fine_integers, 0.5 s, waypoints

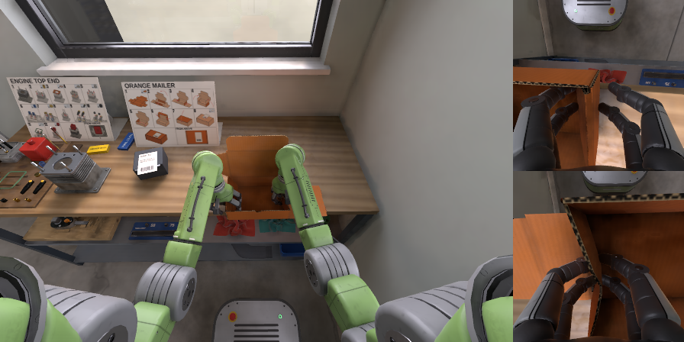R 508 -105 867, 1 0 -100, -2 100 0, 0, tips 18 -7 146, 18 7 146, -18 6 145, -18 -8 145. L 462 114 883, 0 -10 -99, -1 99 -10, 44, tips 19 21 146, 18 -39 147, -18 -39 147, -18 7 147. Base. Head 0 52. Camera 102 -1 1566, 62 0 -79, 0 -100 0
50794,-10501,86706,-293,31274,-25,0,1783,-691,14575,1842,680,14577,-1842,615,14522,-1842,-757,14512,46248,11369,88251,202,-31332,1642,4422,1866,2108,14608,1842,-3914,14652,-1842,-3894,14668,-1842,672,14696,0,0,0,-20,9059

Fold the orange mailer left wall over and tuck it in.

50614,-10360,85180,-270,31393,35,9,1798,328,14186,1842,-637,13993,-1842,-746,13917,-1842,607,13976,46458,11576,88126,182,-31059,4389,0,1865,-826,13184,1842,1291,12517,-1842,1302,12520,-1842,-3517,11259,0,-3,-1,-26,9058
